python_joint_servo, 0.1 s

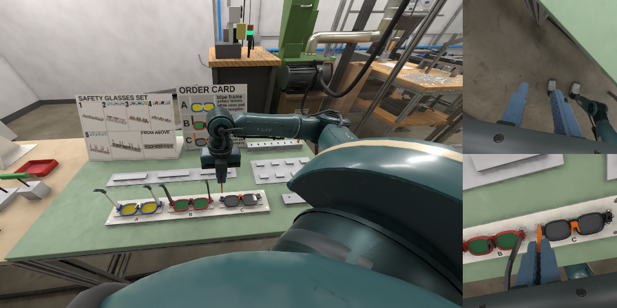R joints 60 60 -62 125 -100 98 95, 364 -234 123, 0 3 -100, -56 -83 -2, 5. L joints 94 62 -100 100 -89 83 -147, 461 324 131, 0 0 -100, -9 -100 0, 32. Torso joints 470. Base. Head -40 42. Camera 94 -53 525, 57 -47 -67, -64 -77 0
right.servo_j([1.042, 1.048, -1.087, 2.183, -1.754, 1.707, 1.651])
right.gripper.move(0.005)
left.servo_j([1.641, 1.080, -1.742, 1.748, -1.557, 1.452, -2.566])
left.gripper.move(0.032)
torso.move(0.470)
base.move(0.000, 0.000, 0.000)
head.move(-0.691, 0.734)

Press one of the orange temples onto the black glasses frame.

right.servo_j([1.037, 1.045, -1.088, 2.198, -1.754, 1.705, 1.668])
right.gripper.move(0.000)
